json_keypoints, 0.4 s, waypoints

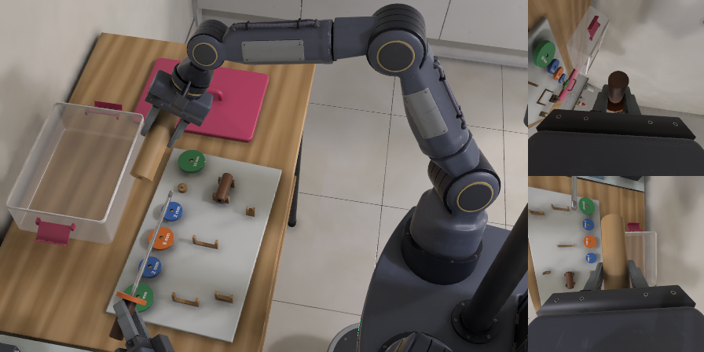R 635 -88 299, 40 33 -86, 89 10 45, 43. L 584 218 184, 71 -70 7, 25 35 90, 25. Base. Camera 202 624 1303, 17 -55 -81, -95 -31 0
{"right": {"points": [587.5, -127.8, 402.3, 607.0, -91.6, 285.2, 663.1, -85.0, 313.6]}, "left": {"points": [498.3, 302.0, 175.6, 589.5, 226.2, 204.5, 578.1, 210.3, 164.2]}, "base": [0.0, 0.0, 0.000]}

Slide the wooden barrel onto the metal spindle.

{"right": {"points": [524.2, -128.1, 407.8, 546.3, -92.6, 291.6, 597.6, -86.4, 317.7]}, "left": {"points": [497.6, 301.8, 176.2, 585.7, 221.7, 194.0, 580.7, 214.6, 176.0]}, "base": [0.0, 0.1, 0.000]}
